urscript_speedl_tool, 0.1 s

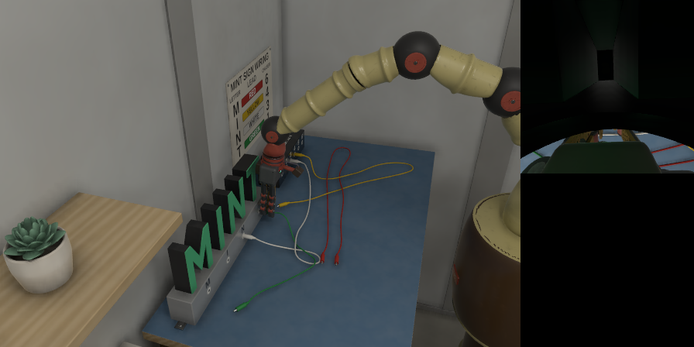R -11 854 1178, -10 99 4, 35 0 94, 10. Base. Camera 909, -2 52 85, 100 4 0

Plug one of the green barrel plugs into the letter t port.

speedl(in_tool([0.030, -0.001, 0.004, -0.02, 0.11, 0.00]), a=5)
rq_move(254)
set_base([0.000, 0.000, 0.00])
